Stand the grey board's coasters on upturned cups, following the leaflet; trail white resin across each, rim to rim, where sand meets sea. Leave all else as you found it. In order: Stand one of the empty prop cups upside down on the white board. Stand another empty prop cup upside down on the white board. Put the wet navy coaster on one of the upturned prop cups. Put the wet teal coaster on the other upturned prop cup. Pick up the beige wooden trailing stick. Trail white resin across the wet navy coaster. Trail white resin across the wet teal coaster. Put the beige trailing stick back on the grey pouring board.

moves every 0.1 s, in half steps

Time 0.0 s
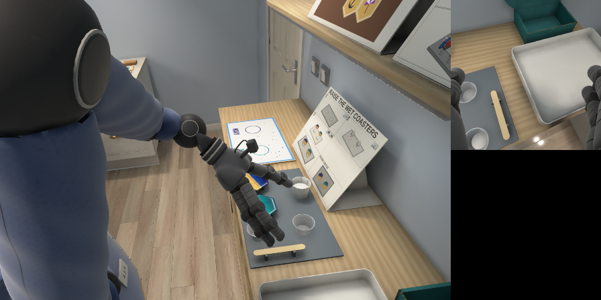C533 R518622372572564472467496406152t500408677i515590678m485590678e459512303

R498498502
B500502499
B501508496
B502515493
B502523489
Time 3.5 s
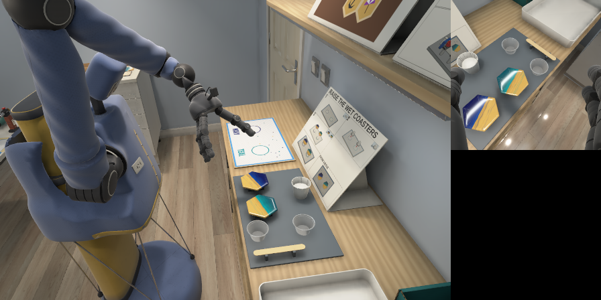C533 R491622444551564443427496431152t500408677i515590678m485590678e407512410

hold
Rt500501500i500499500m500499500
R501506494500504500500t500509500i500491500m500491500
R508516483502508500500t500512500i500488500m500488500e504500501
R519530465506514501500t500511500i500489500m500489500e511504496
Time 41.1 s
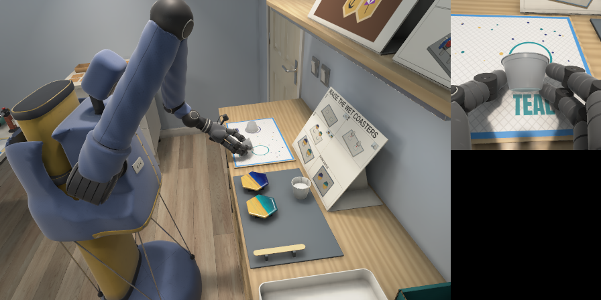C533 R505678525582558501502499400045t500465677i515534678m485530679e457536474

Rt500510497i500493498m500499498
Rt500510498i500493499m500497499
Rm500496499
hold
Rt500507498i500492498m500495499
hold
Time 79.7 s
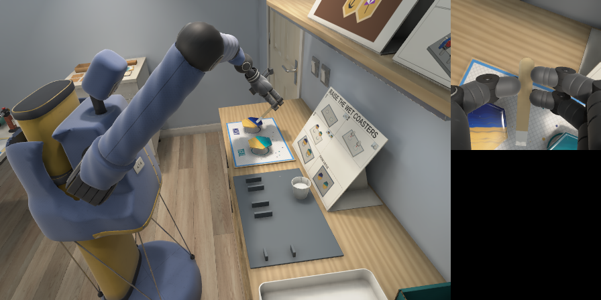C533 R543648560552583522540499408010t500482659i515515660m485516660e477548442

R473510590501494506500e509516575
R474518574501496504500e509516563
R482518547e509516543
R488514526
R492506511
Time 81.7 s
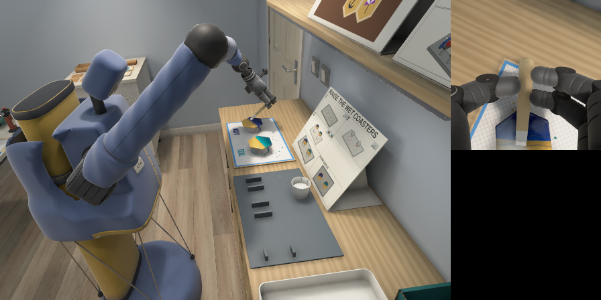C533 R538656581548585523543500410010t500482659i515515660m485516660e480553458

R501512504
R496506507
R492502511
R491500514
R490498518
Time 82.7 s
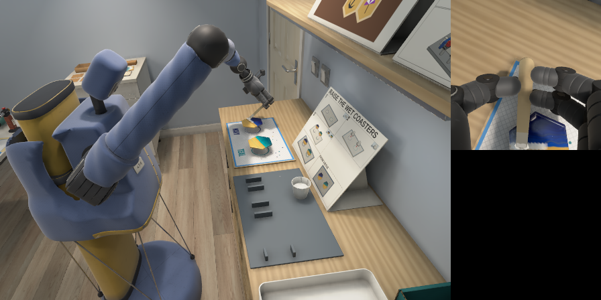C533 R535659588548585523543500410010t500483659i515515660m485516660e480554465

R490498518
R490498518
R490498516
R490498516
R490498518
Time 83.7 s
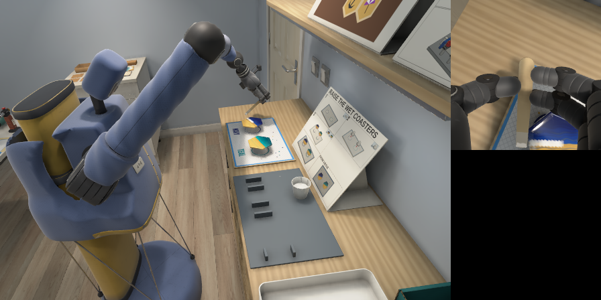C533 R532655595548585523543500410010t500483659i515515660m485516660e477553470

R524464423501504494500
R532480396502506492500e500480412
R536488385502508492500
R534486386502506492500
R531488388502506492500
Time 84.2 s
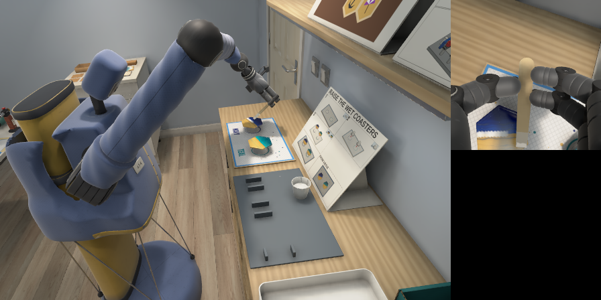C533 R540648570554581522538499408010t500483659i515515660m485516660e477547445

R531488388501508494500
R531488388499508494500e491496406
R529488388500506492500e487498405
R528488387502506492500e486504401
R528488387502508492500e486508401
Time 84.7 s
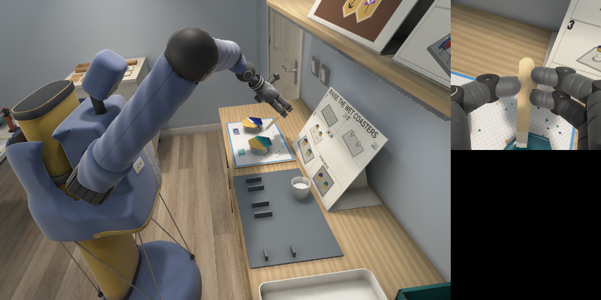C533 R550645535562576520533499405010t500483659i515515660m485516660e474547417

R528488387502508492500e482510402
R526488387502506492500e478514399
R522488386500506492500e476518399
R520488384499506494500e472522398
R520488386501506494500e468526397
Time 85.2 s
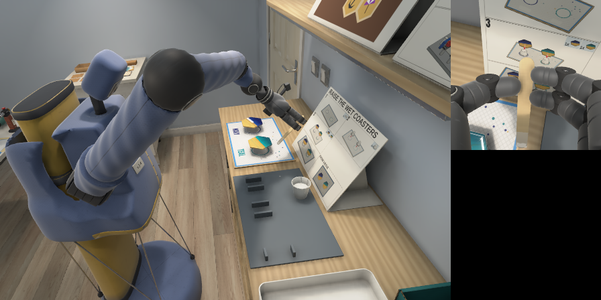C533 R557642502568571518527498404010t500483659i515515660m485516660e467550389

R520488386502508492500e464528399
R516488385502508492500e462532400
R514488384502506492500e456538397
R512488384502506492500e452542396
R509490387502506492500e451546402
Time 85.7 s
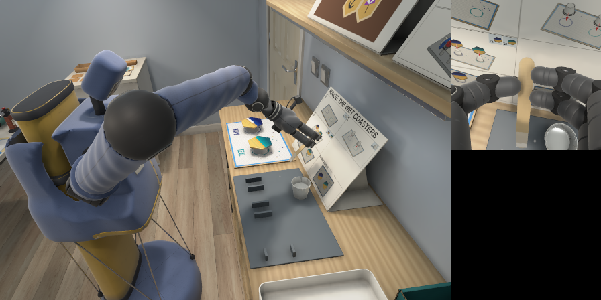C533 R562639469574565516521500402010t500483659i515515660m485516660e454559360

R506498401502506492500e458546416
R506508424501506494500e469544432
R505516458e488532461
R500522488e500518482
R498514502
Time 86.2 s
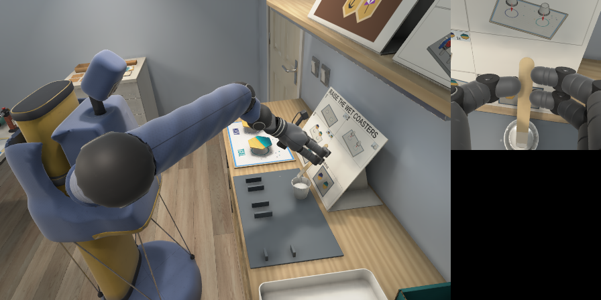C533 R564643452577562514518500402010t500483659i515515660m485516660e448568346

hold
hold
hold
R500504502
R499514504
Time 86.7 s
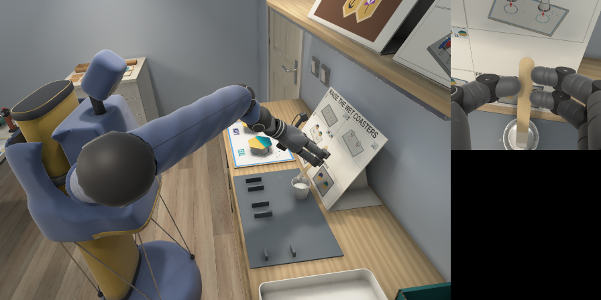C533 R564644452577562514518500402010t500483659i515515660m485516660e448568346

R499528504
R500538502500500498500
R500542502
R498540502e512522492
R498530502e508516493
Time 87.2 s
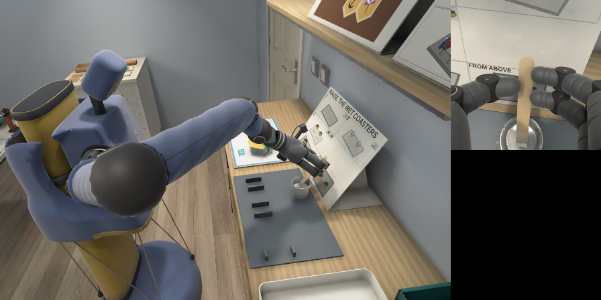C533 R564654452577562514518500402010t500483659i515515660m485516660e452573346

R497518504
R497506504500498500500
hold
R498488502
R498478502
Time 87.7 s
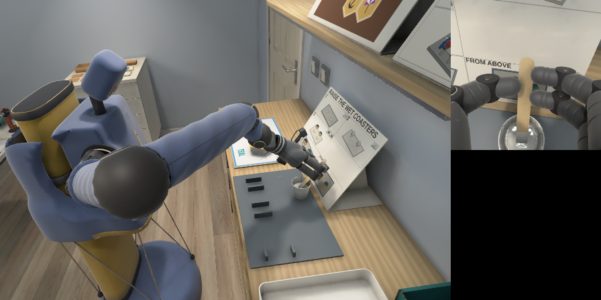C533 R564657452577562515519500402010t500483659i515515660m485516660e452574345

R498474502
R497474504
R499476504
R500478502
R498480502
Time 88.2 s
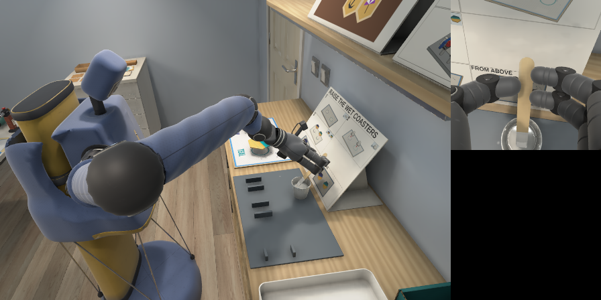C533 R564651452577562515519500402010t500483659i515515660m485516660e451572345

R498478502e492492500
R498476502
R497476505
R497472516
R495470534500500502500
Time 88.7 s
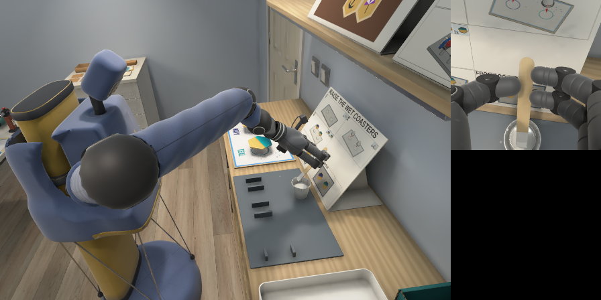C533 R564645453577562515519500402010t500483659i515515660m485516660e449569347

R490482565497498505500
R487498591496494507500e539464569
R484504605496494507500e543464578
R482502607496494507500e545468581
R482502607498494508500e542472582
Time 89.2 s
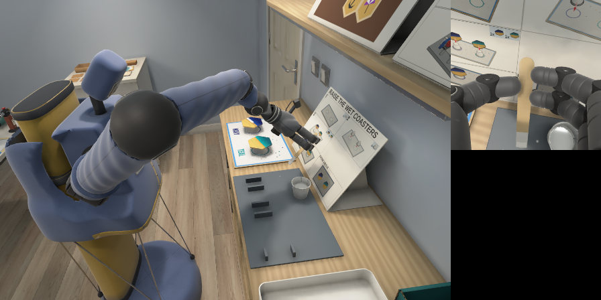C533 R561644476573567516523499403010t500483659i515515660m485516660e459558367

R480504608498494508500e539474586
R477504610496494507500e539478588
R477502610496494509500e537482587
R478502608498494508500e534486583
R478504606498492508500e530488584
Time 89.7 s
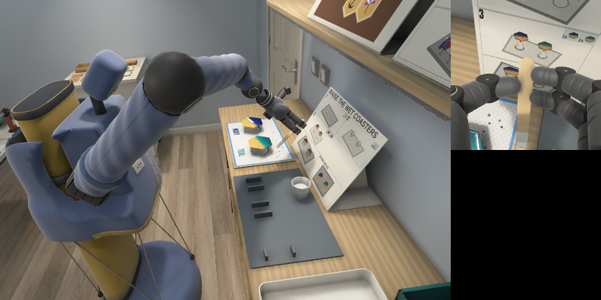C533 R556646506566573518528498404010t500483659i515515660m485516660e469550393

R476504605498492508500
R476504607498494508500
R474504607498494508500
R474504607498492508500e521496588
R474502607498492508500e516498589
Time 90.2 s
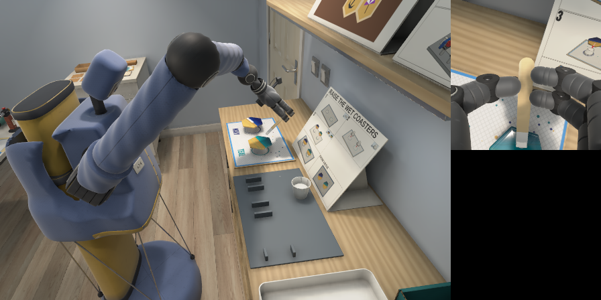C533 R549648535559578520534498406010t500483659i515515660m485516660e475548418

R472502605498494508500e517504587
R472504605498494508500e515508587
R474504605498492508500e515510587
R472504605498492508500e513512586
R473506603499494506500e509514586
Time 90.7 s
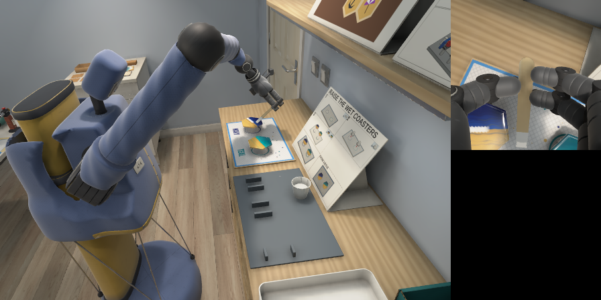C533 R543649561552583521539499408010t500483659i515515660m485516660e478548443

R473512590501494504500e509516575
R475518572501496504500
R482518547
R488514526
R494506511
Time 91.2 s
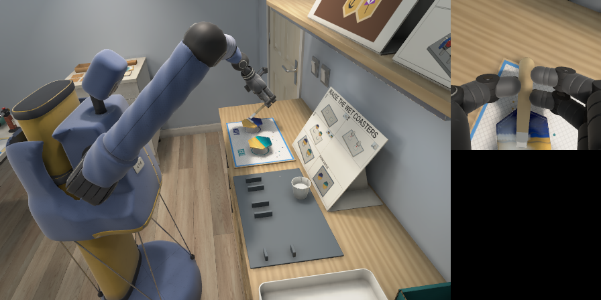C533 R537654581548585522542500409010t500483659i515515660m485515660e479551459

R495500503
hold
hold
hold
hold
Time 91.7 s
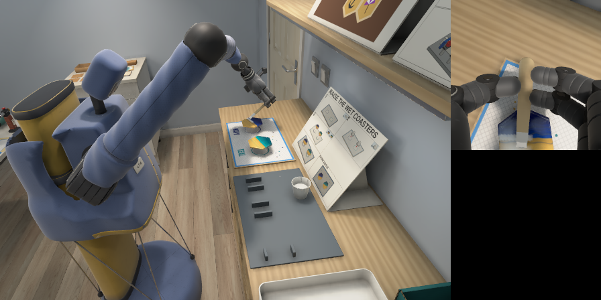C533 R537655582548585523542500409010t500483659i515515660m485515660e479552459

hold
R498500500
hold
hold
hold
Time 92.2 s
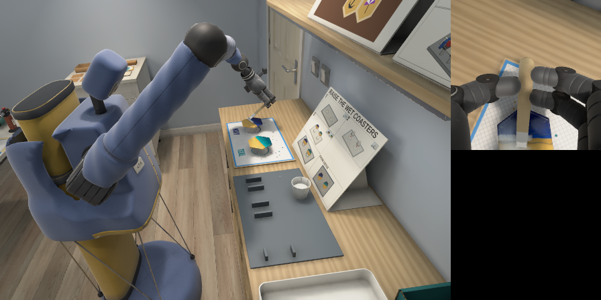C533 R537655581548585523542500409010t500483659i515515660m485515660e479552459

R502504502
R503512505
R505516507
R505514505
R504510501
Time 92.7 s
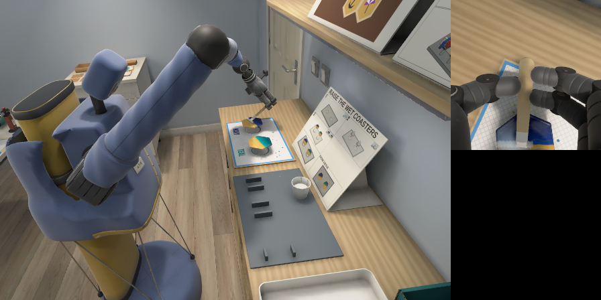C533 R538658582548585522542500409010t500483659i515515660m485515660e481554460

R503506496
R502500490t500502499i500498499m500499501
R505498487
R505498485
R505500485
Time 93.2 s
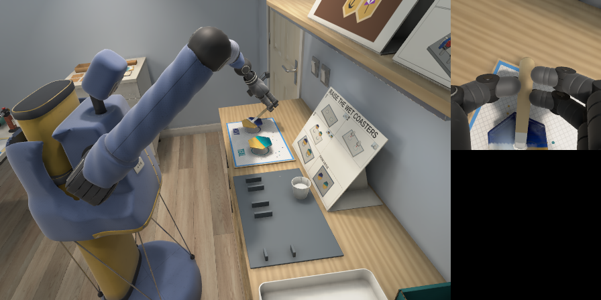C533 R540659580548585523542500409010t500483659i515515661m485515660e482554457

R505500485
R508498483
R508498483
R505500485
R505500485
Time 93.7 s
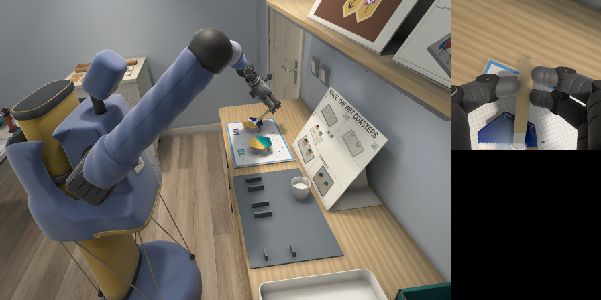C533 R542659575548585523542500409010t500482659i515515661m485515660e483554453

R508500483
R508500483
R506500483
R505500485
R505498485
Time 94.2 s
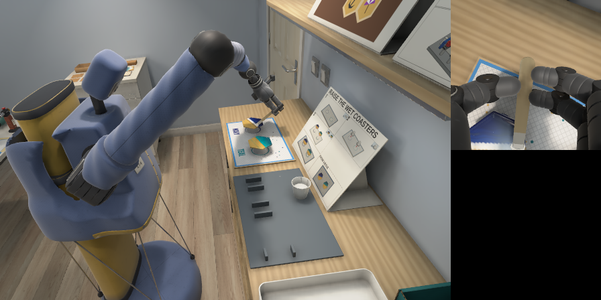C533 R544660570548585523542500409010t500482659i515515661m485515660e484555448

R505498485
R505496485
R504490491
R501480496
R493464494m500498499
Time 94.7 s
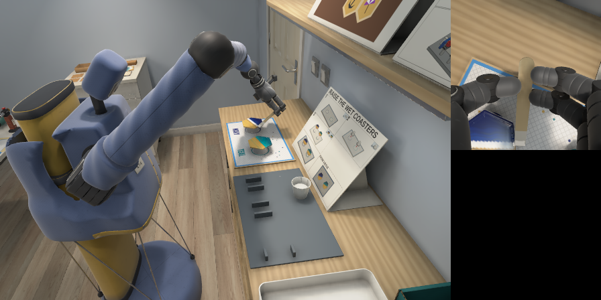C533 R546658566548585523542500409009t500483659i515515660m485515661e483554444

R489452494e480476490
R489458494
R493472496498500500500
R496486499
hold
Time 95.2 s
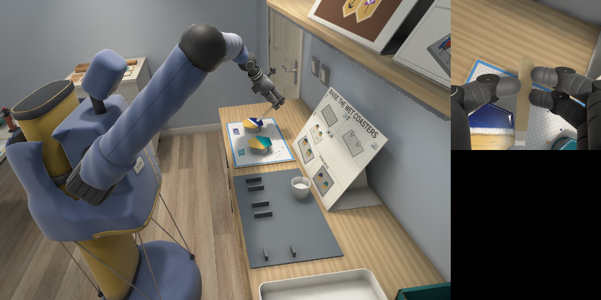C533 R544649564548585522542500409009t500483659i515514660m485515660e479549443

hold
hold
hold
R497498504
hold
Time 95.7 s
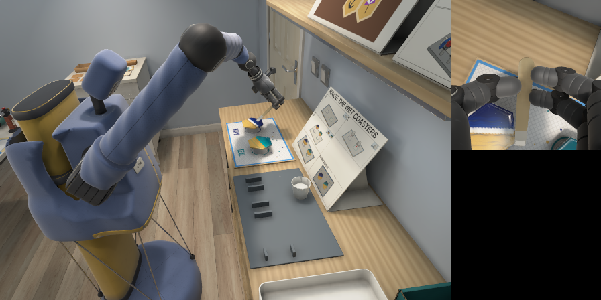C533 R544649564548585522542500409009t500483659i515514660m485515660e479549443

hold
hold
R498510500
R498522498
R499532496
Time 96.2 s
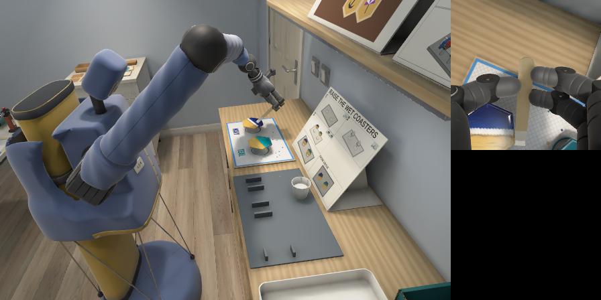C533 R544652564548585522542500409009t500483659i515514660m485515660e480550443

R499538496
R496536499
R495526503
R494512509
R493502513
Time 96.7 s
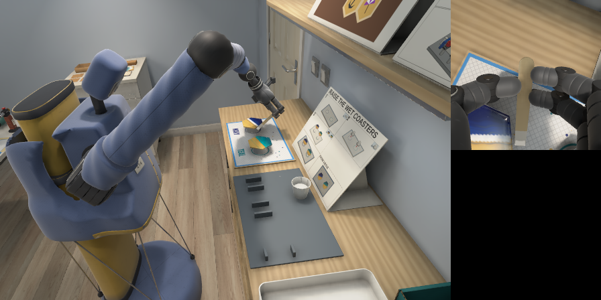C533 R544660564548585522542500409009t500483659i515514660m485515660e483554443

R491498514
R491498512
R497498505
R500494498
R501480494
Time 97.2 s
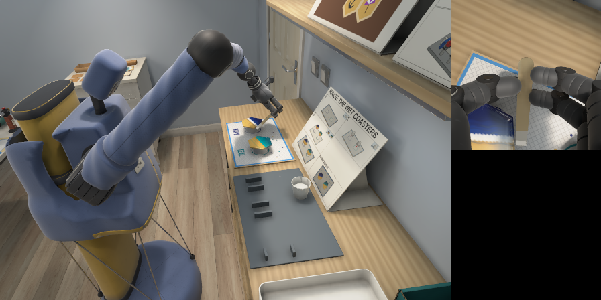C533 R543660565548585522542500409009t500483659i515514660m485515660e483554445

R501466496
R500464498
R500470500
R500484500
R498494502
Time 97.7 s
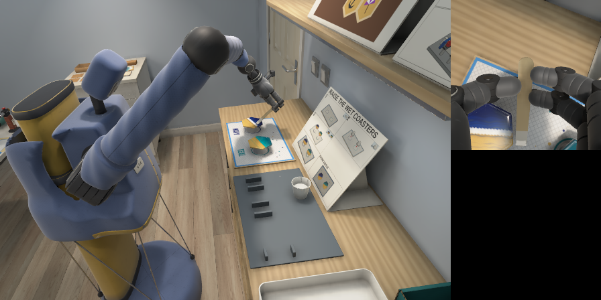C533 R543652564548585522542500409009t500483659i515514660m485515660e481551443

hold
hold
R500498492
R503496476500500498500e497498477
R508492453501502496500
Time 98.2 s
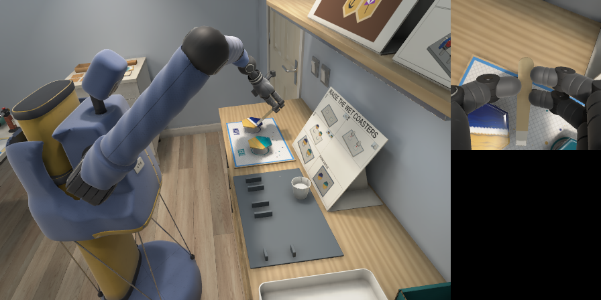C533 R544652561549585522542499409009t500483659i515514660m485515660e480550440

R510488433501506494500
R514486413502508492500
R516486403502506492500
R519484398502506492500e482496408
R519484398502508490500
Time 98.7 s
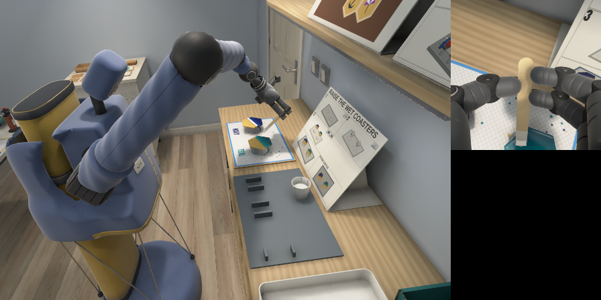C533 R549649537556580521537499407009t500483659i515514660m485515660e476549418

R517484399502508490500
R517484397502508492500
R517486397502508492500e473508413
R517486397502508492500e469508414
R517484397502508490500e471514412
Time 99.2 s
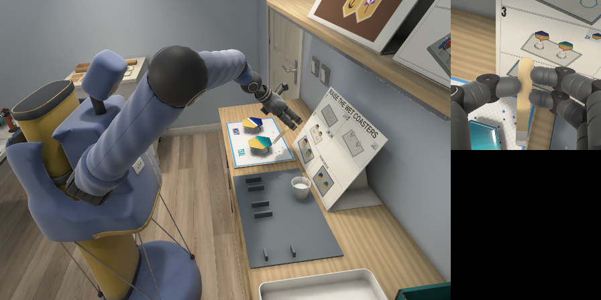C533 R554645508563575519530499405009t500483659i515514660m485515660e468550393

R517484397502508490500e470520410
R517484397502508492500e467522412
R517484397500508492500e465526413
R515486399502508490500e463530413
R515486397502508490500e459534410
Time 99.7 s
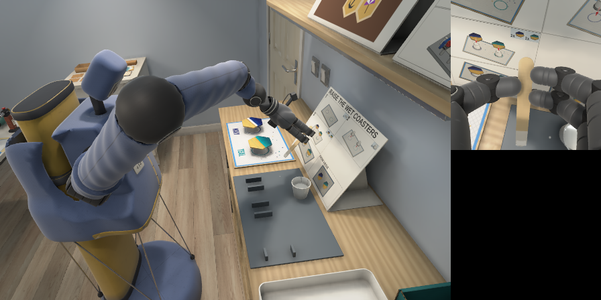C533 R559641479571568516523499403009t500483659i515514660m485515660e458556368

R515484397502508490500e457538411
R513486400502506490500e456542415
R512496413502506492500e464542427
R508508432501506494500e475540444
R505518464e490530467
